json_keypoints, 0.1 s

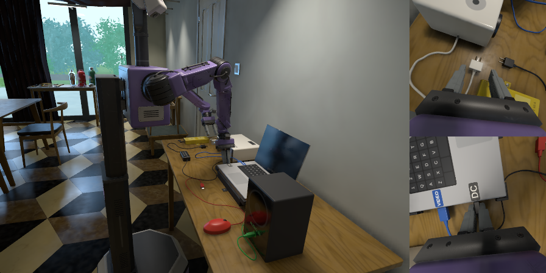R 449 -135 56, -5 -37 -93, -99 13 0, 12. L 576 297 75, 3 -61 -79, -100 -5 1, 54. Base. Camera -167 -1138 585, 41 86 -31, 91 -42 3
{"right": {"points": [454.5, -90.7, 167.7, 464.5, -137.4, 56.5, 433.1, -133.3, 56.5]}, "left": {"points": [573.0, 370.1, 169.3, 539.5, 294.7, 74.7, 613.1, 298.5, 74.3]}, "base": [0.0, 0.0, 0.000]}

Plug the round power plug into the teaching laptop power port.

{"right": {"points": [454.0, -93.2, 167.6, 458.1, -139.2, 56.4, 438.3, -136.6, 56.4]}, "left": {"points": [572.2, 366.9, 171.2, 538.8, 291.9, 76.3, 612.4, 295.7, 76.0]}}
